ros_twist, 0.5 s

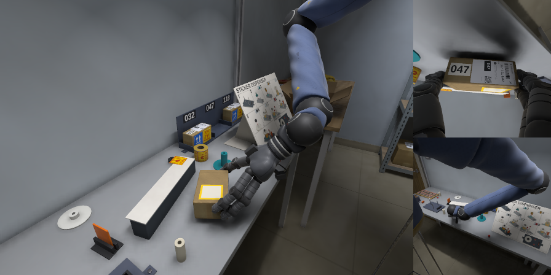R 586 -124 66, 69 16 -71, -21 98 1, 146, tips 0 -90 177, 15 79 179, -15 79 179. Base. Camera 487 318 458, 28 -85 -45, -95 -30 -3

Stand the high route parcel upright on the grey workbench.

twist: {linear: {x: -0.002, y: -0.003, z: -0.037}, angular: {x: 0.00, y: 0.00, z: 0.01}}
gripper: {position: 0.131}
thumb: {thumb_x: 0.000, thumb_y: 0.000, thumb_z: 0.000}
index: {index_x: 0.000, index_y: 0.000, index_z: 0.000}
middle: {middle_x: 0.000, middle_y: 0.000, middle_z: 0.000}
cmd_vel: {linear: {x: 0.000, y: 0.000}, angular: {z: 0.000}}
